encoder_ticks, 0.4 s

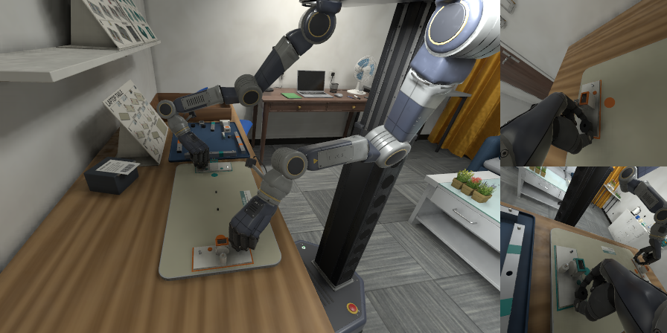R joints 29 47 -29 29 42 -104 -146, 457 -313 833, -1 0 -100, -64 77 0, 11, tips 15 28 124, 15 63 125, 7 43 71, -10 40 63, -21 39 57. L joints 76 -19 -81 88 -35 -51 28, 453 111 834, 0 0 -100, -96 -28 0, 10, tips 16 -29 124, 15 -64 125, 7 -44 71, -10 -40 63, -21 -40 57. Torso joints 710. Base. Camera 630 470 1298, -39 -77 -51, -91 42 5
2381,2582,1720,2374,2528,866,392,11,15,28,124,15,63,125,7,43,71,-10,40,63,-21,39,57,2915,1833,1131,3052,1648,1464,2368,10,16,-29,124,15,-64,125,7,-44,71,-10,-40,63,-21,-40,57,710,0,0,2048

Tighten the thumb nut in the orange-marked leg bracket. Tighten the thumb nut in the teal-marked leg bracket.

2484,2408,1852,2631,2542,965,790,0,17,35,123,16,56,124,7,44,66,-10,40,58,-20,40,54,2706,2040,1318,3057,2215,1431,1756,0,16,-43,120,18,-47,120,7,-44,66,-10,-40,59,-21,-40,54,710,0,0,2048
